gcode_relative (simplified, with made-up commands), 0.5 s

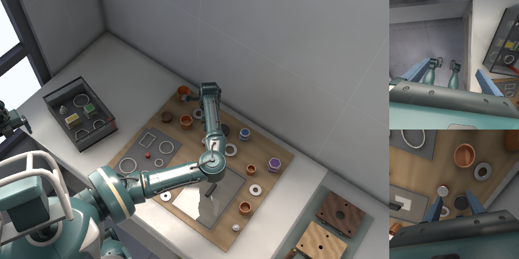R 189 -688 909, 0 1 -100, 81 -59 -1, 57. L 463 -41 1028, 0 0 -100, 0 -100 0, 110. Base. Camera -497 -93 2386, 40 -31 -86, -58 -81 3

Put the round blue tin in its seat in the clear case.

T1 G91 G1 X-76.2 Y-89.9 Z-7.9 A-0.1 B-0.1 C-8.3 S56.7
